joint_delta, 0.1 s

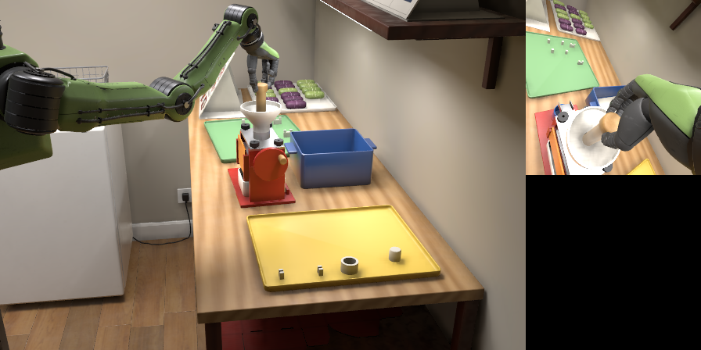R joints 73 -10 56 -93 -4, 731 -42 328, -2 1 -100, 98 22 -1, 29, tips 15 23 124, 23 67 125, 7 68 125, -10 43 56. Torso joints 757. Base. Camera -291 -1269 763, 59 70 -40, 76 -64 -1

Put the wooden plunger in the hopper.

R481500510509493485t503521494i498488497m500490496r500500500
